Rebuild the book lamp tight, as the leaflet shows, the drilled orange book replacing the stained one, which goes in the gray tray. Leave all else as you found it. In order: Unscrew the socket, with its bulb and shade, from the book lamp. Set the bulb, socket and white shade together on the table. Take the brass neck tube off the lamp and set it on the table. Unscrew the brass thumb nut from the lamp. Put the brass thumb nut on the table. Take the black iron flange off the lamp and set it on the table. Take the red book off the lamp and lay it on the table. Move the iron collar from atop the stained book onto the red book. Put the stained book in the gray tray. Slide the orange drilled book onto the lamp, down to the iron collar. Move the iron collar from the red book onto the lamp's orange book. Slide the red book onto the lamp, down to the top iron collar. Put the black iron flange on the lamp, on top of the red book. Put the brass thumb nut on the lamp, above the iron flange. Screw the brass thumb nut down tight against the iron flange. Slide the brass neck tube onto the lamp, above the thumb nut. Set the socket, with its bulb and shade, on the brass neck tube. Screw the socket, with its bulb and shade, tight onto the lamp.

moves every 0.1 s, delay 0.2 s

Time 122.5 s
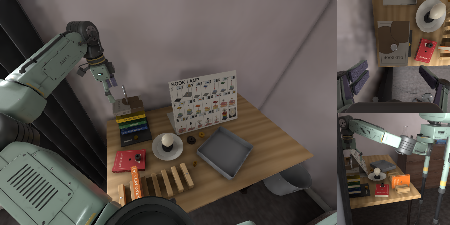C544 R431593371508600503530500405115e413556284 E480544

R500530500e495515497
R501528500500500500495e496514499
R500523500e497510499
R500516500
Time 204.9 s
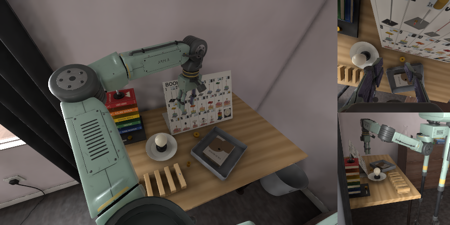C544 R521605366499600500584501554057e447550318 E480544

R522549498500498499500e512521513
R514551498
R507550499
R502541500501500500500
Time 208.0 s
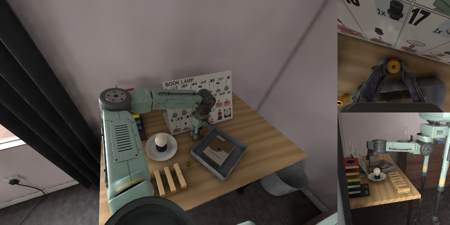C544 R535652362500600500582500557031e454572327 E480544

R500459500e499478496
R500450500e500473495
R499445500e499471493
R495445501499498500500e498474492
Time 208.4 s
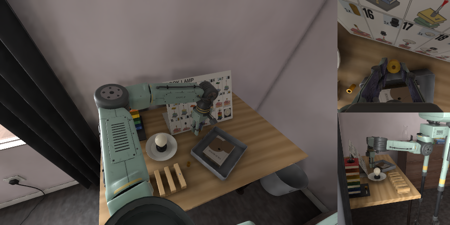C544 R535640361500600500582500557031e453566326 E480544

R490445502499495500500e496474490
R481450503499489500500e489475486
R471453504500484500500e483479483
R461461505500479500500e476494484
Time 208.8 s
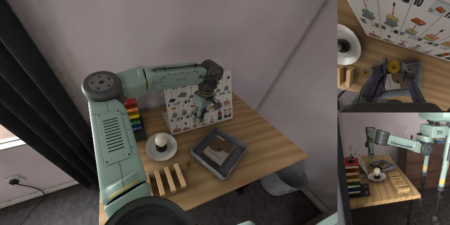C544 R533618362500600500580500560031e452555322 E480544

R454467507500476500500e473498482
R450472508499474500500e474492479
R450473507499473501500
R451473506500473501500
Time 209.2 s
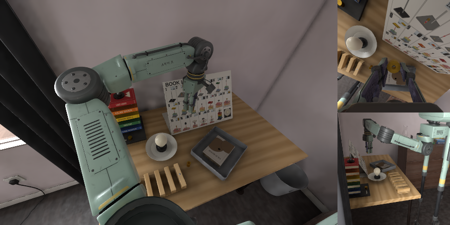C544 R518600364501600500561499579031e442550315 E480544

R451473506500474501500
R451473507500474500500
R450472507500473500500e488484477
R452473507500474500500e491484478
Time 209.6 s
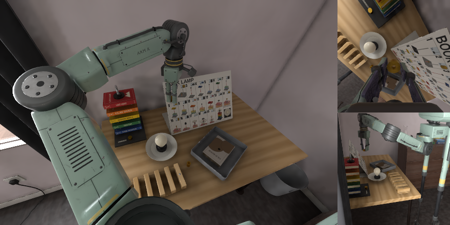C544 R498589366500600500527500596031e433545305 E480544

R451473507500474501500e494485481
R449475507500473501500e494487483
R448479507500473501500e495489485
R448485507500474500500e495493487
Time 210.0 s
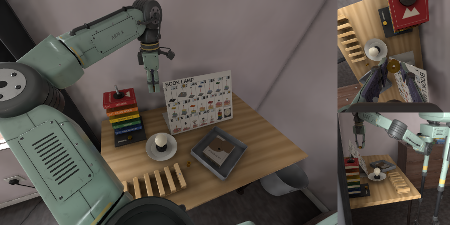C544 R477577369501600500488500599031e429538296 E480544

R445489508500473500500e496495490
R445494507500473501500
R448498507500476501500
R459504506500481501500
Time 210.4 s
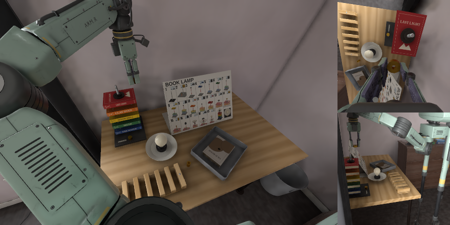C544 R455570372501600500451501587031e427535290 E480544

R471509504500486501500
R486513502500493501500
R495514501
R499510501e498501497
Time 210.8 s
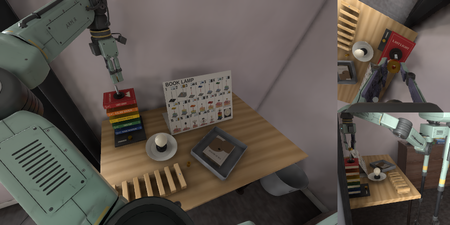C544 R436572374500600500427500568031e424537289 E480544

hold
hold
hold
R500501499
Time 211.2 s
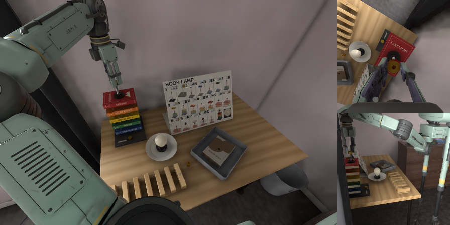C544 R436576375500600500427500568031e424538288 E480544

R500502499
R500503499
R501505500
R501506500
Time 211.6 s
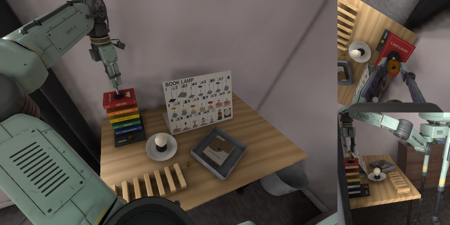C544 R436576374500600500427500568031e424538288 E480544

R500506500
R500498500
hold
hold
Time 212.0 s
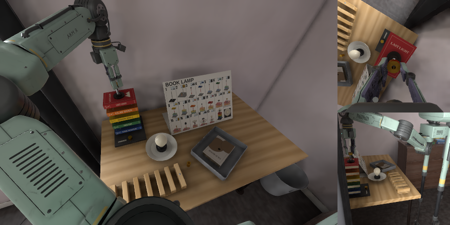C544 R436578374500600500427500568031e423539288 E480544

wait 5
R500501500
hold
hold
hold
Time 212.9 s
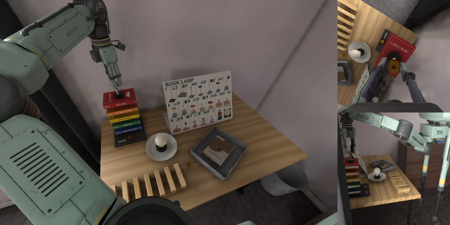C544 R436577374500600500427500568031e423539288 E480544

R499499500
R500499499
hold
hold
R501500500
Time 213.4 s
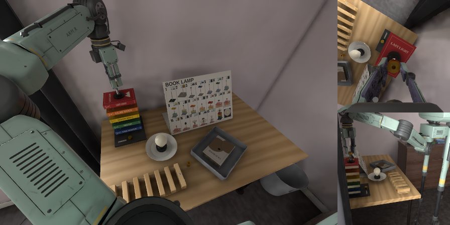C544 R436577374500600500427500568031e423539288 E480544

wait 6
R500500500
R500501500
R500503500
R500505500
R500506500
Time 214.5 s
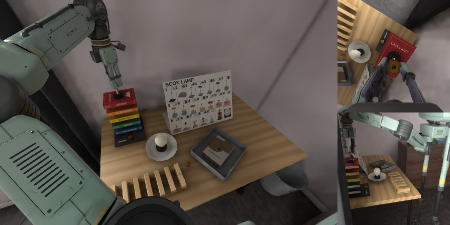C544 R436578374500600500427500568031e423539288 E480544

R500506500
R500506500
R500505500
R500505500
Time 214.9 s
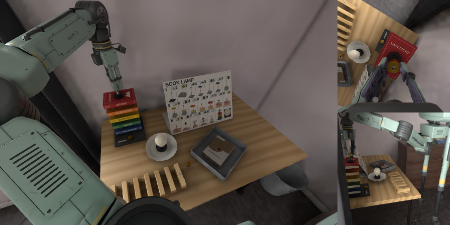C544 R436580374500600500427500568031e422540288 E480544

R500505500
R500506500
R500506500
R500506500
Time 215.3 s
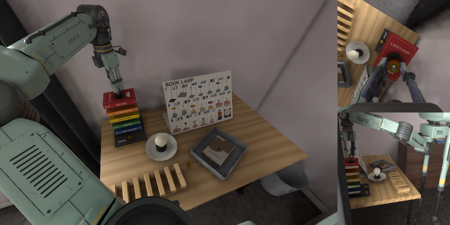C544 R436583374500600500427500568031e421541288 E480544

R500506500
R500506500
R500506500
R500505500
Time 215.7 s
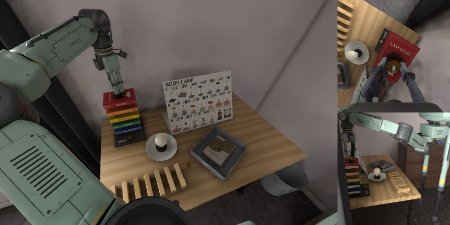C544 R436585374500600500427500568031e421542287 E480544

R500504500
hold
R500500500
hold
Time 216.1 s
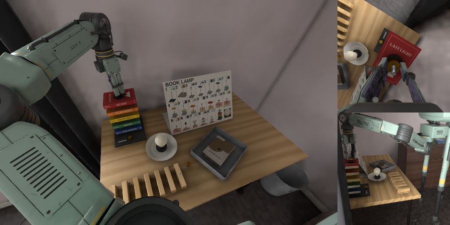C544 R436587374500600500427500568031e420543287 E480544

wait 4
R501500500501523500500
R501500500501546499500
R501500500500558499500e497510504
R501500500500557500500
R501500500500557500500
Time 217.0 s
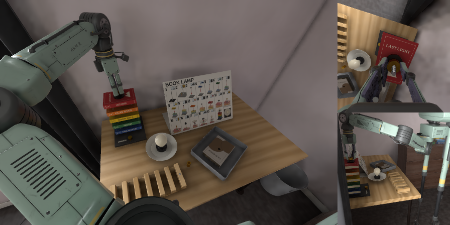C544 R436587374500600500451500587031e419546288 E480544

R501500500500558500500e498510505
R501500500500558500500
R501500500500557500500e499508504
R501500500500557500500
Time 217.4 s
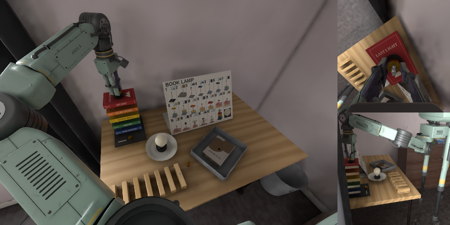C544 R436587374500600500531500595031e418550289 E480544

R501500500500557500500e500506505
R501500500500559500500
R501500500500557500500e501497500
R501500500500558500500e501494499
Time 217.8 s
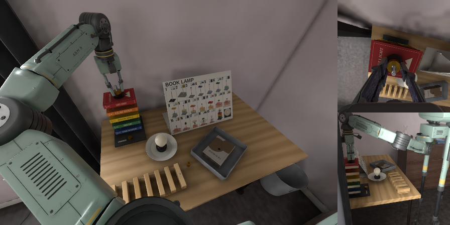C544 R436587374500600500594500533031e417554291 E480544

R501500500500558500500
R501500500500558500500e500505503
R501500500500558500500e501496499
R501500500500557500500e501495498
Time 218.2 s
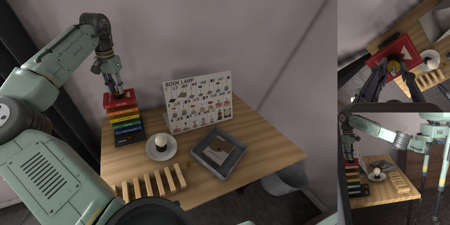C544 R436587375500600500592500462031e417553291 E480544

R501500500500558500500
R501500500500558500500e499506502
R501500500500557500500e500496498
R501500500500557500500e500495496
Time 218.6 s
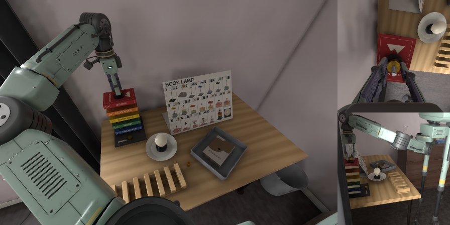C544 R436587374500600500534500406031e417553291 E480544

R501500500500558500500
R501500500500558500500e499507502
R501500500500558500500e500499499
R501500500500557500500e500495496
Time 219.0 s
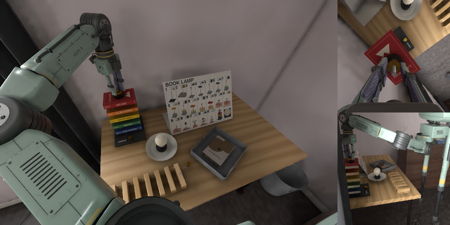C544 R436587374500600500454500411031e417553291 E480544

R500500500500555500500
R501500500500534500500e500501501
R501500500500514500500
hold
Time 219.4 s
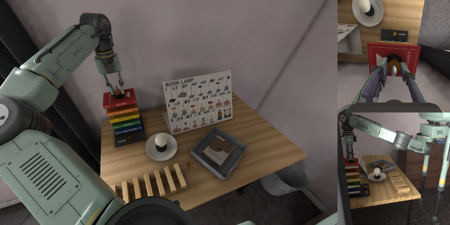C544 R436587374500600500404500472031e417553290 E480544

hold
R501500500500498500512
R501500500500493500500
R500500500500474500500
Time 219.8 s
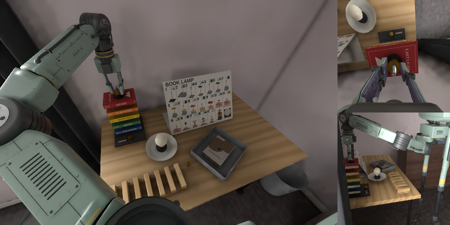C544 R436587374500600500401500484031e417553290 E480544

R499500500500455500500e501494498
R499500500500444500500
R500499500500442500500e502490496
R500500500500442500500
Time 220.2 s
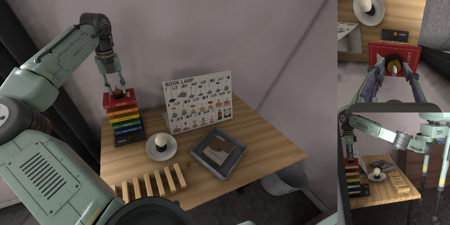C544 R436587374500600500412500452043e417552290 E480544

R500500500500441500500e503488496
R500500500500443500500
R500500500500441500500e503489496
R500500500500442500500e504488497
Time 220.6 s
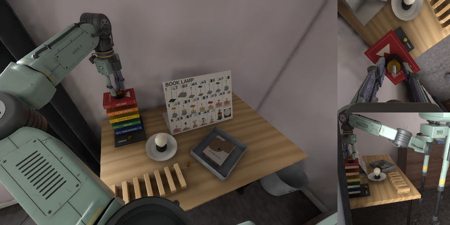C544 R436587374500600500476500403043e418548289 E480544

R500500500500442500500
R500499500500442500500
R500500500500442500500
R500500500501442500500
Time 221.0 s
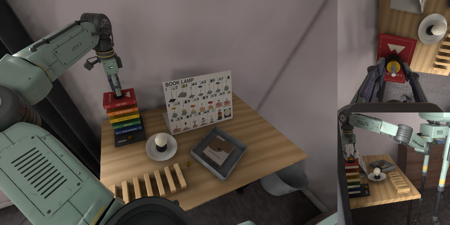C544 R436587374500600500555500417043e420544288 E480544

R500500500501443500500e499501500
R500500500500442500500
R500501501500442499500
R500500501500441500500e499503501
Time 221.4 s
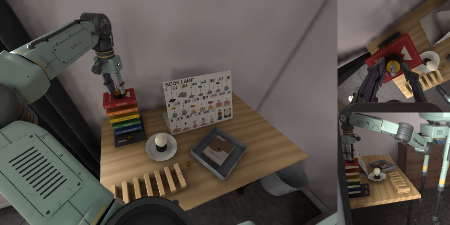C544 R436587374500600500599500485043e420542287 E480544

R500500500500442500500
R500500500500443500500
R500500500500442500500e499502499
R500499500500442500500
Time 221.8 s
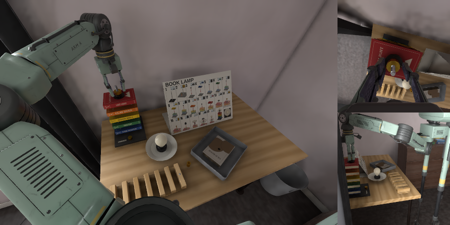C544 R436587375500600500578500563043e420543288 E480544

R500501500500442500500e499502500
R500500500500443500500
R500500500500443500495
R499499500500441500500
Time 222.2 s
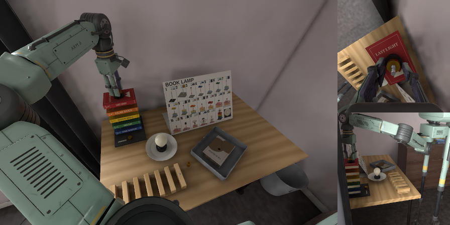C544 R436587375500600500506500600043e420543287 E480544

R500500500500445500482
R500500500500467500500
R500500500500493500500
R500500500500523500500e499503501
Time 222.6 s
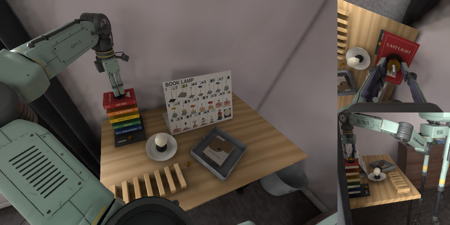C544 R436587375500600500432500573033e421541287 E480544

R500500500500545500500
R501500500500555500504e496511502
R501500500500559499500
R501500500500558499500e496511503
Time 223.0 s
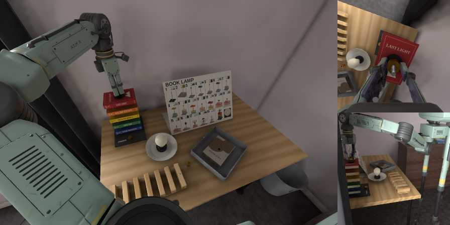C544 R436587375500600500448500586032e421542287 E480544

R501500500500559500500
R501500500500558500500e497509503
R501500500500558500500
R501500499500558500500e498509503
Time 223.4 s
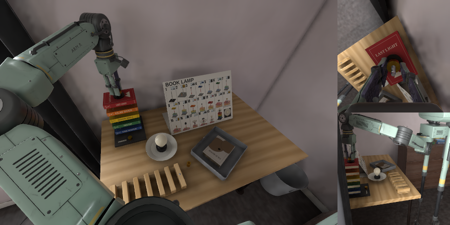C544 R436587375500600500539500592032e418548289 E480544

R501500499500558500500
R501500499499557500500e499508503
R501500499499559500500
R501500499500559500500e498508502
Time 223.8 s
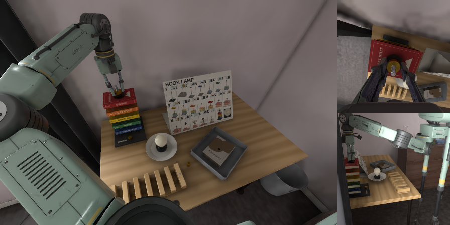C544 R436587374500600500590500544032e418551289 E480544

R500500500500558500500e499504501
R500500500500557500500e501495499
R500500500500559500500e501496499
R500500500500558500500
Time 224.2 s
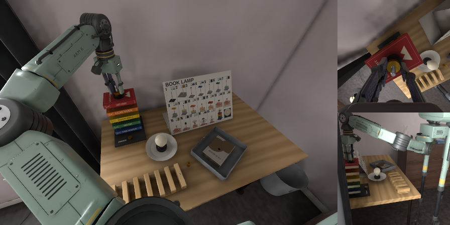C544 R436587374500600500593500463032e417554290 E480544

R500500500500557500500e499504501
R500500500500558500500e501494499
R500500500500558500500
R500500500500559500500e500502502
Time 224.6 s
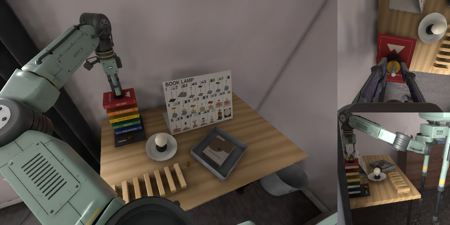C544 R436587374500600500535500406032e417554290 E480544

R500500501500559500500
R500500501500557500500e501496499
R500500501500557500500e501494498
R501500501500559500500
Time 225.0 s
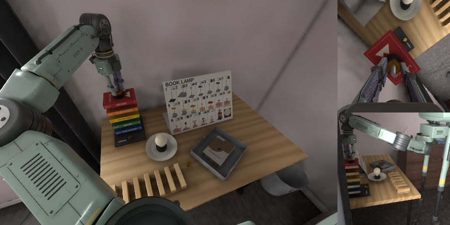C544 R436587374500600500454500411032e417554291 E480544

R501500501500554500500e499507501
R501500501500536500500
hold
hold
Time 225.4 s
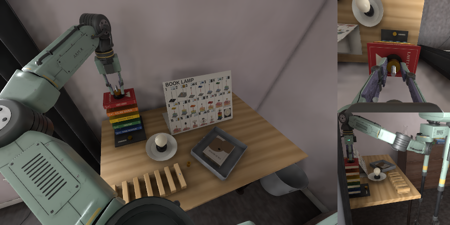C544 R436587374500600500402500478032e417555291 E480544

hold
R500500500500500500500
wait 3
R501500500500498500511
R501500501500493500500
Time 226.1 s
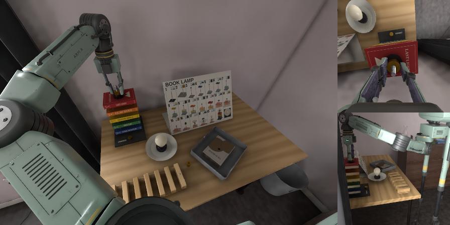C544 R436587374500600500401500484032e417555291 E480544

R501500500500475500500
R500500500500455500500e500495496
R500500500500445500500
R500500500500443500500e501491495
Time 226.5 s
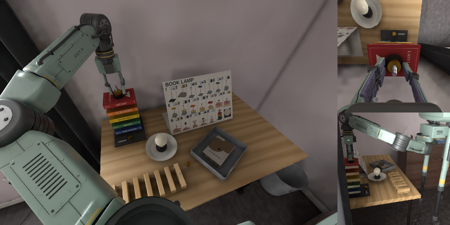C544 R436587374500600500408500460043e417555291 E480544

R500501500500442500500
R500500499500441500500e502489496
R501500500500443500500
R500499500500442500500e503488496
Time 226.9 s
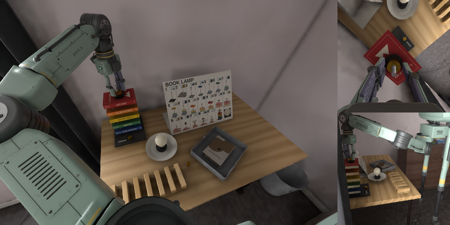C544 R436587374500600500466500406043e418551290 E480544

R500500500500442500500
R499500500500442500500e503489496
R500500500500442500500
R500499500500442500500e504488497
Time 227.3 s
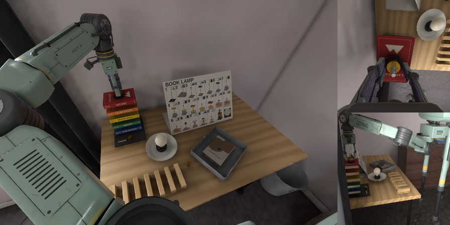C544 R436587374500600500547500412043e419547288 E480544

R500500500500442500500e502494498
R500500500500443500500
R500500501500442500500
R500499501500441500500e500500500
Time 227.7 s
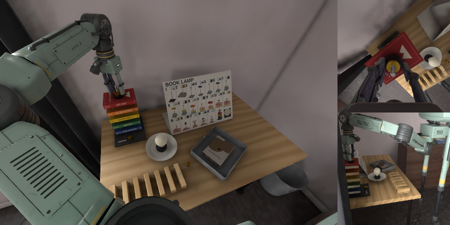C544 R436587374500600500597500474043e420543287 E480544

R500500500500443500500
R500501500500442500500
R500500500500443500500e499503500
R500500500500442500500
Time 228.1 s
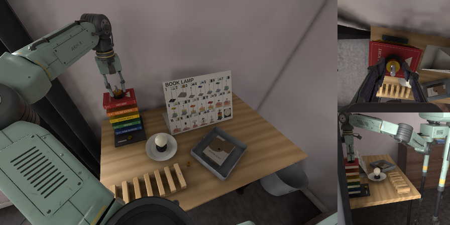C544 R436588375500600500578500563043e421542287 E480544

R499501500500443500500
R500499500500443500500e499501500
R500499499500442500500
R500501500500443500495
